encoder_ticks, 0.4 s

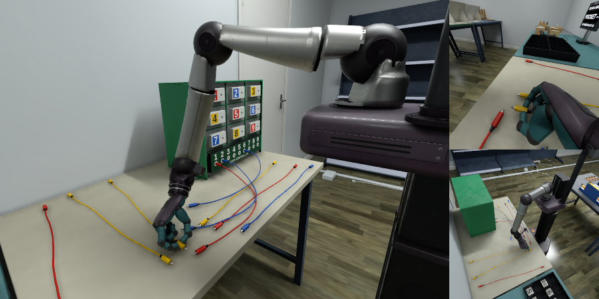R joints -23 82 -1 79 -109 -53 67, 378 309 8, -51 8 -86, 10 99 3, 1, tips 18 35 106, 19 57 107, 7 44 63, -10 42 56, -22 42 51. Torso joints 864. Base. Camera -9 576 418, 61 -73 -31, -77 -63 -3
1782,2986,2036,2945,806,1440,2808,1,18,35,106,19,57,107,7,44,63,-10,42,56,-22,42,51,864,0,0,2048

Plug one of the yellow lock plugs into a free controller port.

1839,2871,2042,3103,882,1470,2764,0,18,38,105,20,53,106,7,45,63,-11,43,56,-21,42,51,865,0,0,2048
